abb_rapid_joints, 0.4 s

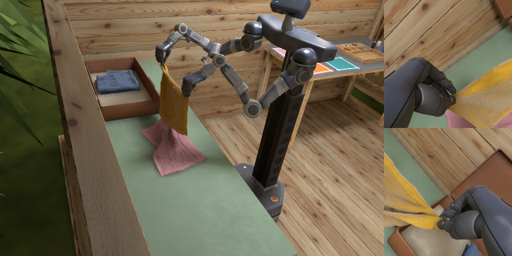R joints 70 63 -49 80 75 -74 -28, 561 -426 321, 24 9 -97, 91 33 26, 0, tips 21 42 125, 23 55 127, 5 40 122, -13 47 122, -27 49 109. L joints -14 52 -28 86 -6 -89 33, 593 -42 320, 25 -2 -97, -96 8 -25, 0, tips 13 -38 124, 21 -52 126, 3 -52 127, -12 -47 122, -28 -49 109. Torso joints 663. Base. Camera 1333 1274 1165, -42 -70 -58, -88 46 9
T_ROB_R: MoveAbsJ [69.7,62.7,-48.8,79.8,75.4,-73.5,-27.7], vmax, fine, tool0;
T_ROB_R: g_MoveTo 0.0;
T_ROB_R: Set_thumb [20.7,42.2,124.5];
T_ROB_R: Set_index [22.6,55.1,127.0];
T_ROB_R: Set_middle [4.7,40.0,121.9];
T_ROB_R: Set_ring [-12.8,46.9,122.1];
T_ROB_R: Set_little [-27.1,48.8,109.5];
T_ROB_L: MoveAbsJ [-14.2,52.1,-27.6,85.5,-6.4,-89.5,33.4], vmax, fine, tool0;
T_ROB_L: g_MoveTo 0.0;
T_ROB_L: Set_thumb [13.4,-37.6,123.9];
T_ROB_L: Set_index [21.0,-52.4,125.6];
T_ROB_L: Set_middle [2.9,-51.9,127.3];
T_ROB_L: Set_ring [-12.5,-47.1,122.2];
T_ROB_L: Set_little [-27.9,-49.1,108.7];
Set_torso [663.2];
Set_base [0.0,0.0,0.0];

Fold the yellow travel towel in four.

T_ROB_R: MoveAbsJ [68.4,64.5,-47.4,74.0,76.5,-73.4,-31.1], vmax, fine, tool0;
T_ROB_R: Set_thumb [22.3,86.4,95.2];
T_ROB_R: Set_index [17.1,22.1,110.0];
T_ROB_R: Set_middle [5.6,34.0,117.5];
T_ROB_R: Set_ring [-12.7,47.6,122.0];
T_ROB_R: Set_little [-27.0,49.6,109.4];
T_ROB_L: MoveAbsJ [-16.5,54.8,-27.3,79.7,-6.0,-86.6,34.5], vmax, fine, tool0;
T_ROB_L: Set_thumb [21.9,-82.0,96.9];
T_ROB_L: Set_index [18.8,-27.9,112.2];
T_ROB_L: Set_middle [4.9,-35.2,117.9];
T_ROB_L: Set_ring [-12.3,-46.4,121.8];
T_ROB_L: Set_little [-27.9,-49.7,108.7];
Set_base [-12.5,16.0,0.5];
